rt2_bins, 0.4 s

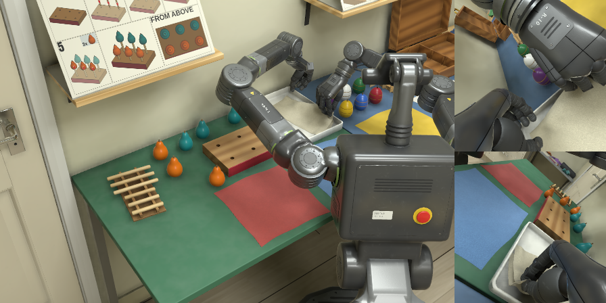R 547 91 57, 0 -1 -100, -60 80 0, 0, tips 14 40 125, 21 49 125, 6 49 126, -12 47 122, -27 49 109. L 645 200 97, 8 21 -97, -61 78 12, 25, tips 15 -27 125, 21 -67 126, 4 -66 125, -12 -67 121, -28 -69 109. Base. Camera -971 414 1083, 78 2 -62, 2 -100 0

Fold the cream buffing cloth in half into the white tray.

0 128 129 132 128 128 128 255 128 128 128 128 128 128 128 128 128 128 128 128 128 128 128 128 131 130 126 125 126 189 128 128 128 128 128 128 128 128 128 128 128 128 128 128 128 128 128 128
